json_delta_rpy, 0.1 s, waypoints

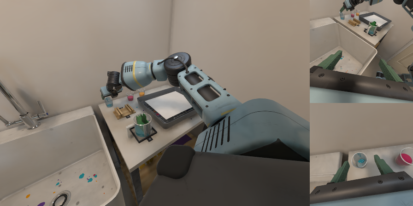R 761 -425 90, 71 -20 -68, -26 -96 0, 74. L 448 86 165, 14 -86 -50, -99 -17 1, 110. Base. Head -58 32. Camera 186 -76 406, 46 -72 -52, -84 -54 0

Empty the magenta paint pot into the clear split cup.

{"right": {"position": {"x": -42.4, "y": -47.9, "z": 26.8}, "rotation": {"roll": 0.6, "pitch": 1.9, "yaw": -12.5}}, "left": {"position": {"x": -0.1, "y": 0.0, "z": -0.2}}, "base": {"forward": 0.0, "left": -0.1, "turn_left": 0.0}, "head": {"pan": 0.1, "tilt": 0.1}}
